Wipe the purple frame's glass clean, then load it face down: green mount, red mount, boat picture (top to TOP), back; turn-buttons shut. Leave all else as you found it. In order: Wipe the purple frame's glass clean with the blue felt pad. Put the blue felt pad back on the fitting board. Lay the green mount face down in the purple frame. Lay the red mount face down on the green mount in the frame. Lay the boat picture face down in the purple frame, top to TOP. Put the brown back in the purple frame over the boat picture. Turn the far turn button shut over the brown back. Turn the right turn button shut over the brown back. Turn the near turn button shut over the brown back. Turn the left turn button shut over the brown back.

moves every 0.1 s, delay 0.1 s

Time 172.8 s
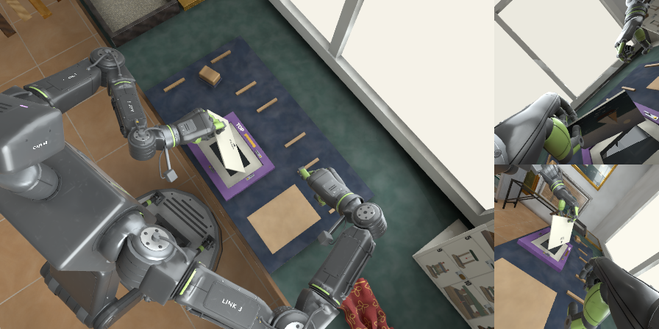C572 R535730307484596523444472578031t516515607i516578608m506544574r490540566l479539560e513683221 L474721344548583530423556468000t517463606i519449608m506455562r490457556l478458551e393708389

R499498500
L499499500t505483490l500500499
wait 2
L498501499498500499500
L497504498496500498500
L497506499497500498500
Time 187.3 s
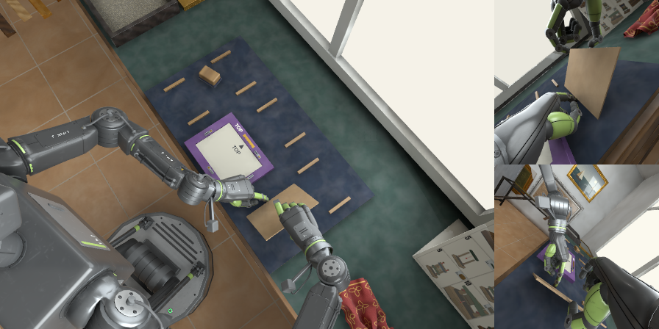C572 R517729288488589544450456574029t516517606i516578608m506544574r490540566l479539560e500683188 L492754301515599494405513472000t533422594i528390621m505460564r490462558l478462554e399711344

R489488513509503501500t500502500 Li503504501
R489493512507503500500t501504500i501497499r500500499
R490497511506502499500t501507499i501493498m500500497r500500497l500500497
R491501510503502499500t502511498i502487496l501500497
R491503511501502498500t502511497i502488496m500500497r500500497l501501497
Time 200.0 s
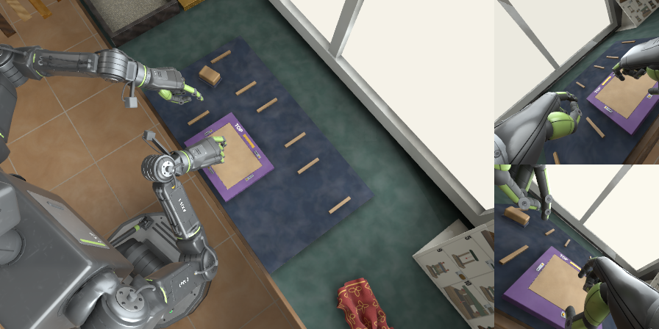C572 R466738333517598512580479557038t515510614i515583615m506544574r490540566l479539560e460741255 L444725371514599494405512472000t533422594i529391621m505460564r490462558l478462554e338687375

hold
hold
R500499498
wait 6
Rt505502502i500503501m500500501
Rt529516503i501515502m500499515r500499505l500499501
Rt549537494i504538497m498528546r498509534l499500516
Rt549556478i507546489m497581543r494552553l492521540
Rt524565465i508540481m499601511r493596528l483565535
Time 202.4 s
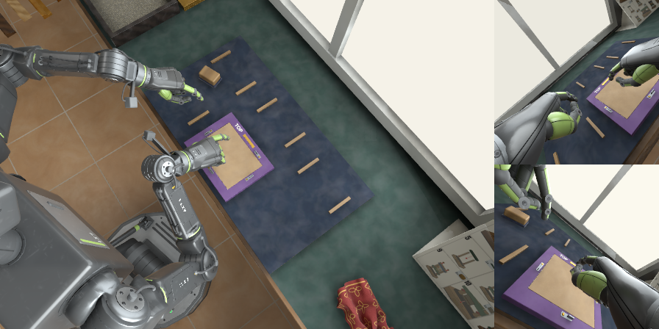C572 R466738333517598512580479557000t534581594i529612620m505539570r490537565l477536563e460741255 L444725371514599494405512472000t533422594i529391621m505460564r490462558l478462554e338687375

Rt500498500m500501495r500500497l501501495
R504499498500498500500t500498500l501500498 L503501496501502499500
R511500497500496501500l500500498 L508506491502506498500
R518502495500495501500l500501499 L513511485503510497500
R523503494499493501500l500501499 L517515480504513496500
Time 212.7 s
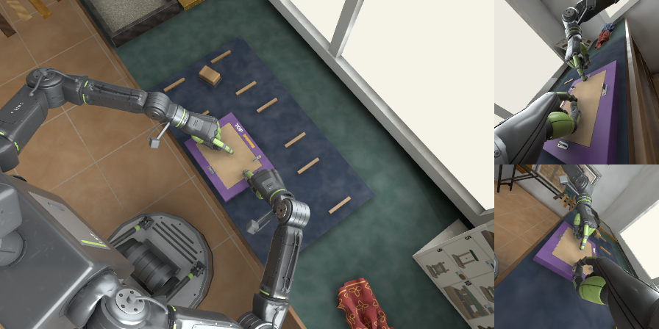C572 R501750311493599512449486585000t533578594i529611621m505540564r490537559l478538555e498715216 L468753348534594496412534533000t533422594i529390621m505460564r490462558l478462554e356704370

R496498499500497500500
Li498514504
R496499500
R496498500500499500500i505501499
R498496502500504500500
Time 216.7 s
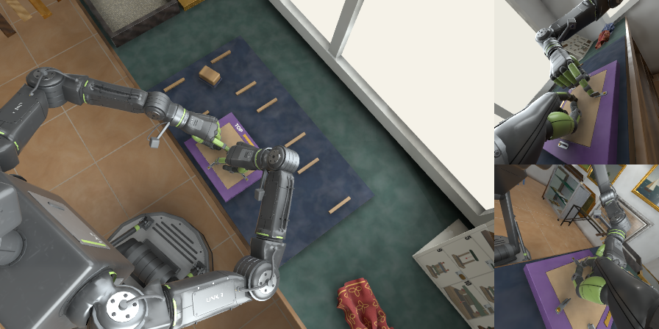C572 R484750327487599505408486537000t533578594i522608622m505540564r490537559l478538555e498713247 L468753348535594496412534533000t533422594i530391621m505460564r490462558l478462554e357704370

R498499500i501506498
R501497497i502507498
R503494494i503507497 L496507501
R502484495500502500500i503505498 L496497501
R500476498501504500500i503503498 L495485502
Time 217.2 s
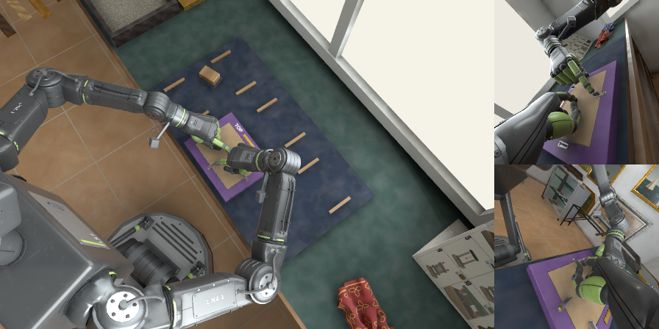C572 R485749325487599505409486538000t533578594i524614620m505540564r490537559l478538555e498713245 L468753348534594496412533533000t533422594i529391621m505460564r490462558l478462554e357704370

R499481498502509500500i503498501 L492476508502504505500
R498492498502514500500i503495502 L488472516502509505500i500500501
R499499497503517500500 L484479522501512505500i500491498
R498502498503518500500 L481489526500514506500i501488496
R498502498503517500500 L480494527500515506500
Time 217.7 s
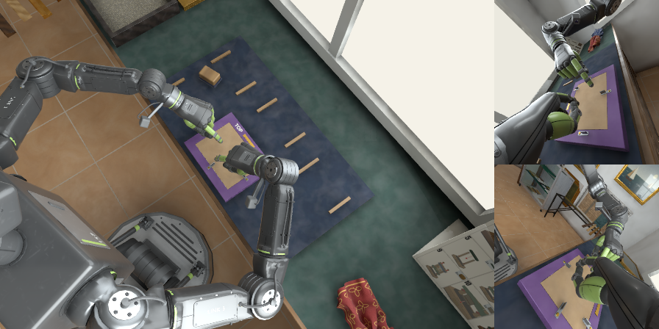C572 R485743324489599512420484558000t533578594i529611621m505540564r490537559l478538555e500713237 L461743356525597495414524546000t533422594i528397624m505460564r490462558l478462554e355696373

R498502498503517501500 L481495527500515506500i501495498
R499502498503517501500 L482495525500515506500e508492501
R498502498503517500500 L484496522500513505500i500499500e511492501
R498502497503517500500 L488502516501509504500e509496500
R498502497503517500500 L492507509501506502500
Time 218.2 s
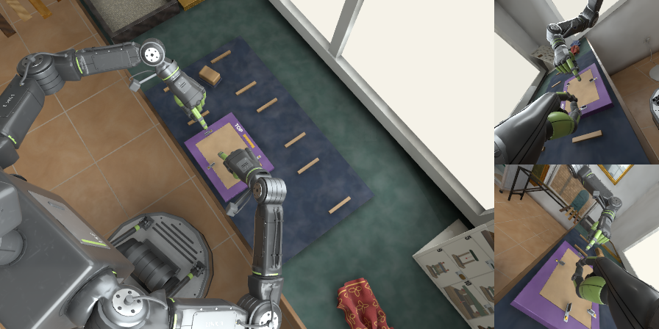C572 R484744324494598520443480579000t533578594i529610621m505540564r490537559l478538555e499715225 L452742370512599490427516566000t533422594i529390621m505460564r490462558l478462554e357694374

R498502498503517500500 L496505504
R498502498503517500500
R498502498503517500500
R498502498503518500500
R498502498503517500500
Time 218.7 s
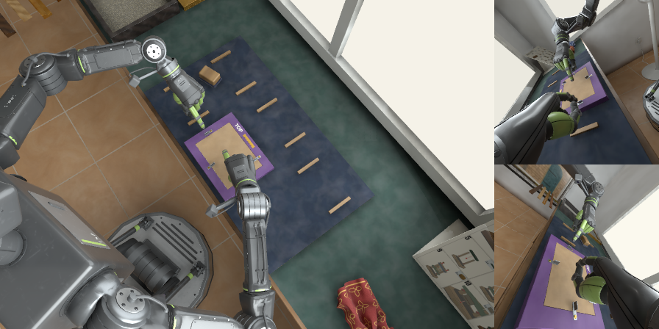C572 R484746323501596526471475592000t533578594i529610621m505540564r490537559l478538555e496718216 L450744372510599490429514569000t533422594i529390622m505460564r490462558l478462554e359694374

R497502499503516500500
R498501499503514500500
R498500499502511500500
R499500499501506500500
hold
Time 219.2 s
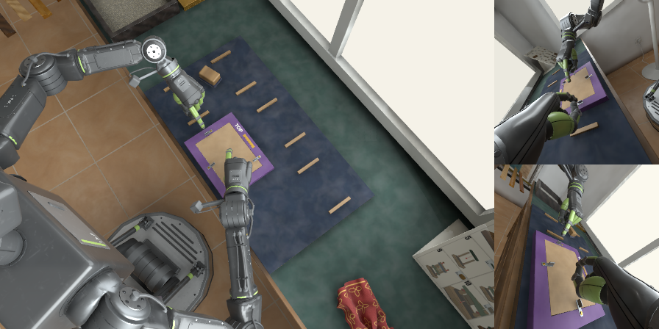C572 R483747323508595530496470595000t533578594i529610621m505540564r490537559l478538555e489725212 L450744372510599490429514569000t533422594i529390622m505460564r490462558l478462554e359694374

hold
hold
R499508499 L499506501
R499515498 L499513502
R499514498 L499515501
R499510499 L499512500
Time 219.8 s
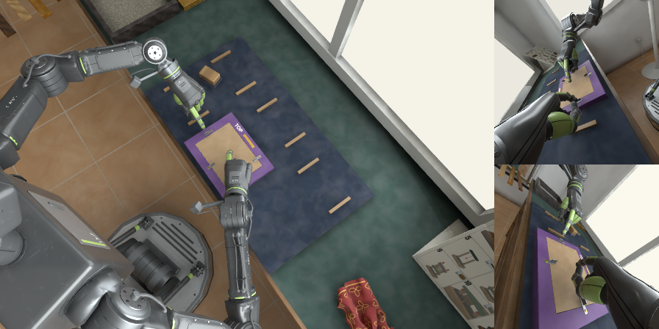C572 R483750323508595530496470595000t533578594i529610621m505540564r490537559l478538555e488726211 L450747372510599490429514569000t533422594i529390622m505460564r490462558l478462554e359695373

R499508499 L501506496
R499506499 L503501493500499500500
R500508499 L500500490500492501500
R500509499i500497501 L496500488500485501500
R499508499i500496502 L495500487500482500500
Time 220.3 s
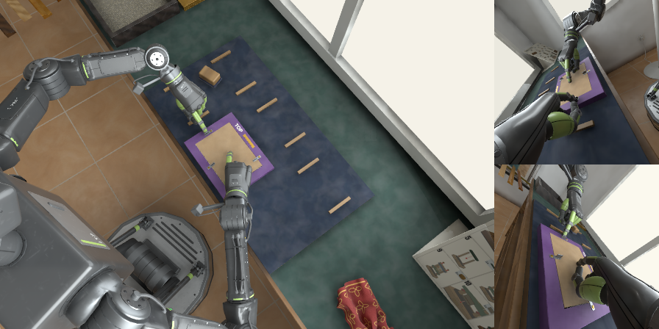C572 R483754323508595532496469595000t533578594i529613620m505540564r490537559l478538555e487727210 L451750370510599491426514565000t533422594i529391622m505460564r490462558l478462554e358697372

L495501486500481501500e478494503
Ri502495502 L497502486500481501500e482492503
Ri502493503 L498503486500482501500e486491503
Ri502492503 L499503486501482501500i501494498e489493502
L500503486501481502500
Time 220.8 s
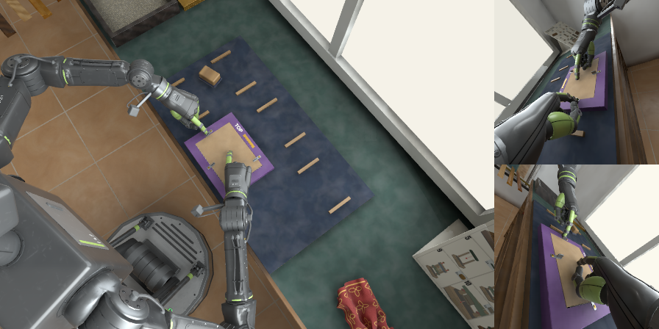C572 R483754323508594533496467594000t533578594i528615619m505540564r490537559l478538555e486727210 L448750364514599495408515536000t533422594i528395623m505460564r490462558l478462554e346694374

Ri501490504 L501504486500481502500i502493497
L502504487501482502500
Ri501489504 L503504487501482502500i502491497
Ri501488504 L505504488501481502500i502491497
L506504488501481502500i502490496
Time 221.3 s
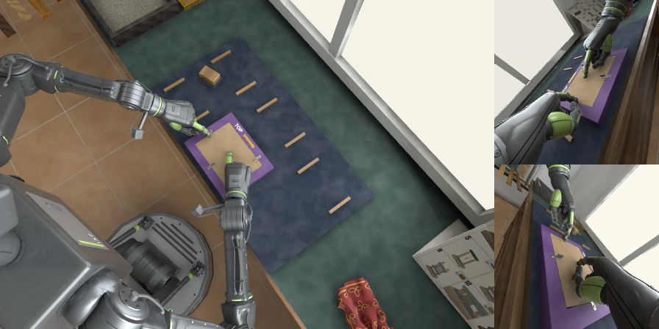C572 R483754323508594533496467594000t533578594i528614620m505540564r490537559l478538555e486727210 L448749357515599499401515502000t533422594i528394623m505460564r490462558l478462554e343695374

Ri502487504 L507503489501481502500i503490496
L508503490500481502500i503489495
Ri502487504 L508503492500482502500
Ri501487504 L507503496501489502500i503488495
Ri501486505 Li502490496
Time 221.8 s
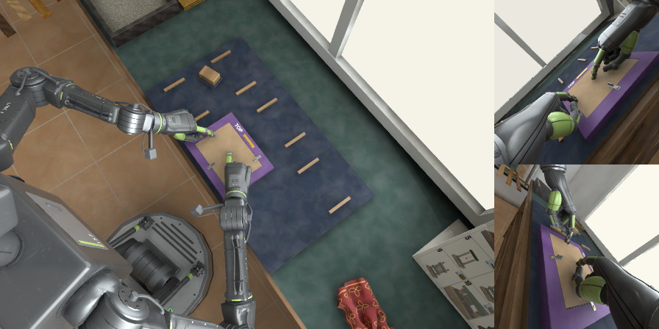C572 R483754323508594533496467594000t533578594i529612620m505540564r490537559l478538555e486727210 L450750352515599504407516468000t533422594i529392622m505460564r490462558l478462554e348704370

L502501502500499502500i501490496
Ri500485505 Li501489495
hold
L502501502
L499499499i500490496
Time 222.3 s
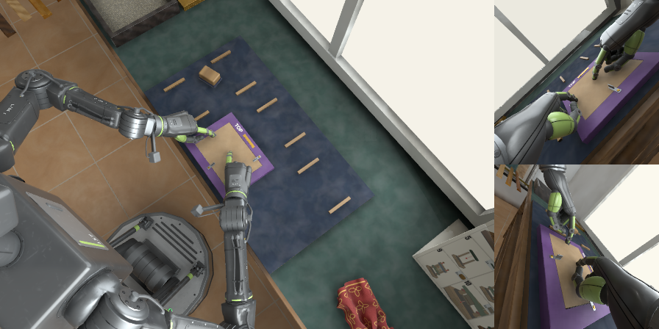C572 R483754323508594533497467594000t533578594i529612621m505540564r490537559l478538555e486727210 L451750351515599505408515465000t533422594i530390621m505460564r490462558l478462554e349705370

R500506498i500485504 L496496496i500490496
R500495498 L497485497i499493497
R500481497i500484504 L499474501i499495498
R503466492497501499500 L497466507501501500500i499503501
R506457485499503500500i500503499 L494462514501503498500i499507503
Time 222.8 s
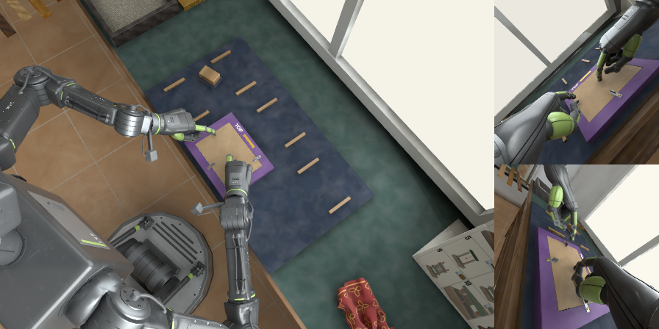C572 R484749322507595531496469595000t533578594i529597625m505540564r490537559l478538555e488726210 L450742350514599505407514465000t533422594i530380617m505460564r490462558l478462554e349703371

R510460475500505501500i499510498 L491463522501505497500i500507503
R514466467501507501500i499511497 L489466528501506496500i500505502
R517470463501508501500i500508498 L489469529500506495500e474478504
R517472463501507501500 L491472526500505496500e478479503
R516473465501507501500e502459461 L493477521501504497500
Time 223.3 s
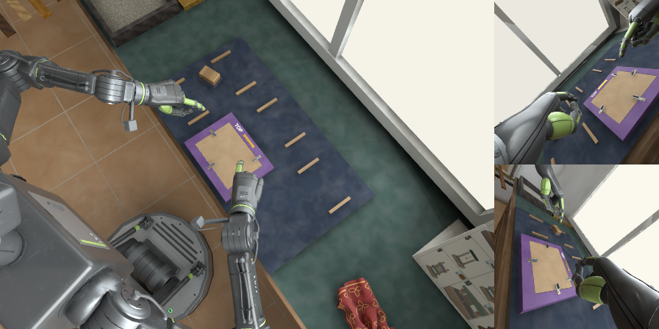C572 R492728304510594531509468594000t533578594i529610622m505540564r490537559l478538555e494707193 L445722365521598505406522475000t533422594i529390621m505460564r490462558l478462554e336689375

R515475467501507501500e498457464 L495484515501503497500
R512480474500505501500e497461471 L496492508
R508484482500503501500 L498496503
R504491490
R501497496500501500500
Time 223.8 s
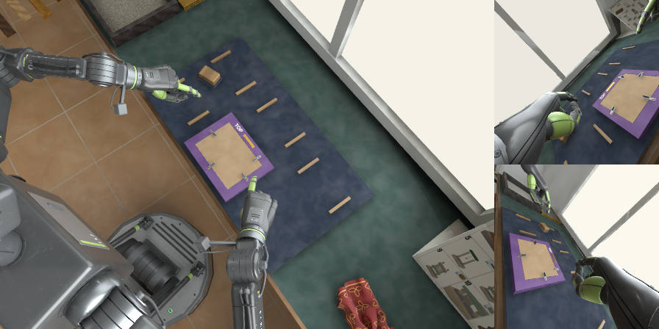C572 R498719293511594531518467593000t533578594i529610622m505540564r490537559l478538555e492692180 L443718370524597505406524478000t533422594i529390621m505460564r490462558l478462554e333686375

hold
hold
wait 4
R499498500
hold
hold
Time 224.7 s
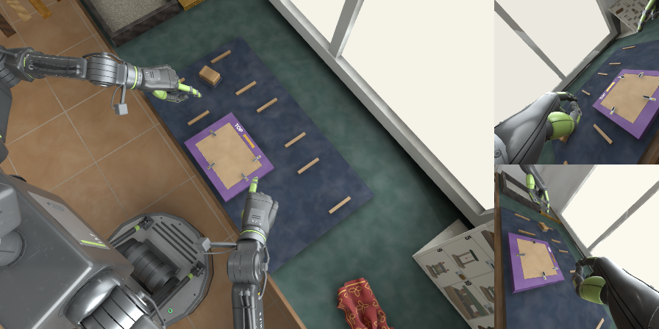C572 R498718292511594531518467593000t533578594i529610622m505540564r490537559l478538555e492692180 L444718370524597505406524478000t533422594i529390621m505460564r490462558l478462554e333686375

hold
hold
hold
hold
hold
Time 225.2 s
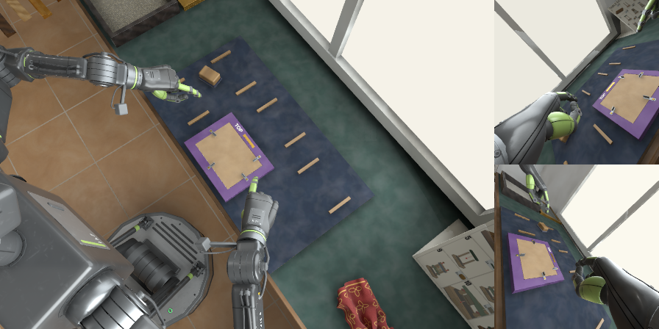C572 R498718292511594531518467593000t533578594i529610622m505540564r490537559l478538555e492692180 L444718370524597505406524478000t533422594i529390621m505460564r490462558l478462554e333686375

hold
hold
hold
hold
hold
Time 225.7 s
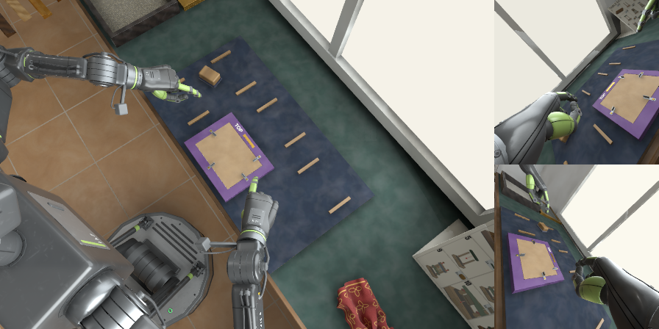C572 R498718292511594531518467593000t533578594i529610622m505540564r490537559l478538555e492692180 L444718370524597505406524478000t533422594i529390621m505460564r490462558l478462554e333686375

done
